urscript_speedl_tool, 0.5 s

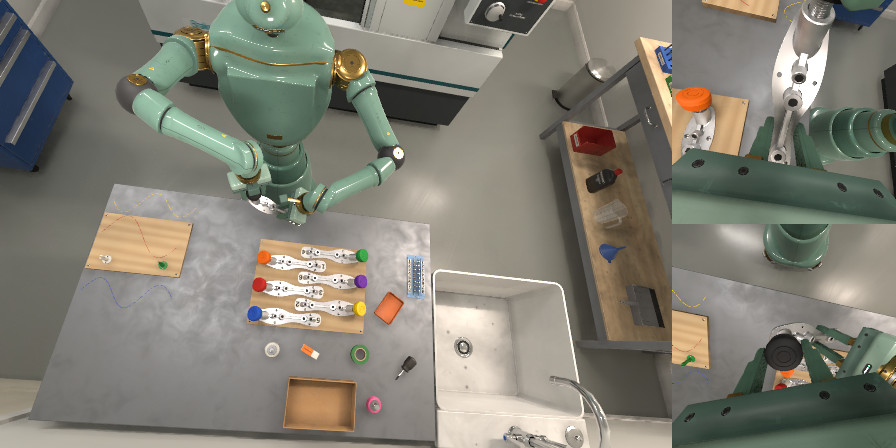R -126 917 426, 1 100 1, 94 -1 35, 47. L -41 1032 414, -58 81 9, 15 0 99, 27. Base. Camera 1151, 13 93 34, 99 -14 0

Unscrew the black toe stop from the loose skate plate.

speedl(in_tool([-0.001, 0.000, 0.000, 0.00, 0.00, 1.00]), a=5) # right
rq_move(112) # right
speedl(in_tool([0.000, 0.000, 0.000, 0.00, 0.00, 0.00]), a=5) # left
rq_move(254) # left
set_base([0.000, 0.000, 0.000])
